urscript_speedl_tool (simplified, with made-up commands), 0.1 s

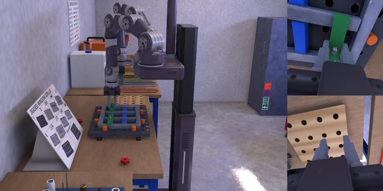R -145 565 2158, 0 100 0, -4 0 100, 35. L -179 619 1805, -1 100 0, -100 -1 -5, 26. Base. Camera 692, 0 29 96, 100 -2 0

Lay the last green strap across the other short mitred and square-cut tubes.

right: speedl(in_tool([0.000, 0.000, 0.000, 0.00, 0.00, 0.00]), a=5)
right: rq_move(161)
left: speedl(in_tool([-0.005, 0.002, -0.002, 0.02, 0.02, 0.00]), a=5)
left: rq_move(158)
set_base([0.000, 0.000, 0.00])
